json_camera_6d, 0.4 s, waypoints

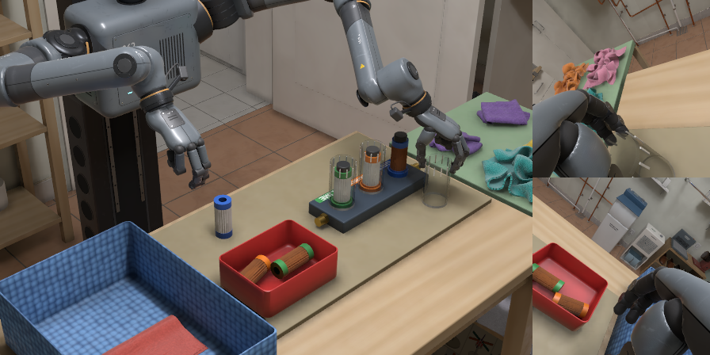R -152 -9 1706, 0 84 54, 65 41 -64, 48, tips 17 14 123, 26 79 125, 6 79 125, -13 40 67. L 384 -30 1975, 0 84 54, -98 -11 17, 50, tips 16 -12 124, 26 -78 124, 6 -80 124, -14 -42 56. Base. Camera 1990, -1 -84 -54
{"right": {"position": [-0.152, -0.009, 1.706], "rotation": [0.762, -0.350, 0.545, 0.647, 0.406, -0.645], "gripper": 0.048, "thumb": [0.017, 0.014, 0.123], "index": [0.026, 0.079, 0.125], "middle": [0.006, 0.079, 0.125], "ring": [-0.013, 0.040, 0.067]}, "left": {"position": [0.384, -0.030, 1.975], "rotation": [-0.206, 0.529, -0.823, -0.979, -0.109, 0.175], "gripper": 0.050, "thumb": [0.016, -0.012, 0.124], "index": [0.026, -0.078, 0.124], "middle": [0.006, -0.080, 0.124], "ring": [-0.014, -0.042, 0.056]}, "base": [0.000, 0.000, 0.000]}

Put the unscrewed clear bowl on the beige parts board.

{"right": {"position": [-0.152, -0.009, 1.707], "rotation": [0.762, -0.350, 0.545, 0.648, 0.406, -0.645], "gripper": 0.048, "thumb": [0.017, 0.014, 0.123], "index": [0.027, 0.079, 0.125], "middle": [0.006, 0.079, 0.125], "ring": [-0.013, 0.040, 0.066]}, "left": {"position": [0.384, -0.028, 1.977], "rotation": [-0.202, 0.526, -0.826, -0.979, -0.108, 0.171], "gripper": 0.051, "thumb": [0.016, -0.012, 0.124], "index": [0.026, -0.079, 0.124], "middle": [0.006, -0.081, 0.124], "ring": [-0.013, -0.042, 0.057]}, "base": [0.000, 0.000, 0.000]}
